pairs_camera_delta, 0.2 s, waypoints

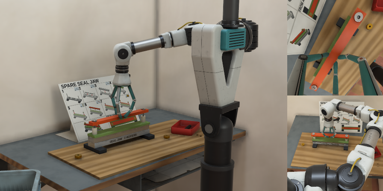R -101 94 2011, -2 98 22, 68 17 -71, 27, tips 0 -29 199, 11 10 197, -12 9 197. Base. Camera 674, 0 -98 -22

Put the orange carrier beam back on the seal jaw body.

position x=+0 y=+1 z=+1 rotation rx=-0.6 ry=-0.1 rz=+0.5 grip=-15 thumb thumb_x=+0 thumb_y=+25 thumb_z=-7 index index_x=-1 index_y=-16 index_z=-3 middle middle_x=+0 middle_y=-15 middle_z=-3
